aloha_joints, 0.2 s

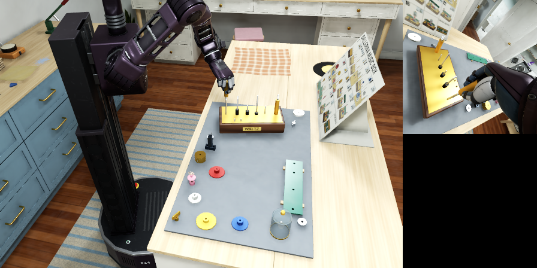R joints 137 9 -135 123 97 -74 150, 431 -92 1051, 2 -1 -100, 56 -83 1, 8, tips 13 29 104, 20 50 105, 5 50 105, -8 36 47, -18 35 43. Torso joints 682. Base. Camera 302 -1131 1704, 2 77 -64, 100 -6 -5
[2.397, 0.152, -2.356, 2.151, 1.693, -1.287, 2.626, 0.10, 0.013, 0.029, 0.104, 0.020, 0.050, 0.105, 0.005, 0.050, 0.105, -0.008, 0.036, 0.047, -0.018, 0.035, 0.043, 0.682, 0.000, 0.000, 0.000]

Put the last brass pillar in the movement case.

[2.388, 0.149, -2.361, 2.157, 1.681, -1.282, 2.641, 0.00, 0.013, 0.043, 0.100, 0.018, 0.043, 0.102, 0.005, 0.042, 0.102, -0.009, 0.036, 0.047, -0.018, 0.034, 0.043, 0.682, 0.000, 0.000, 0.000]
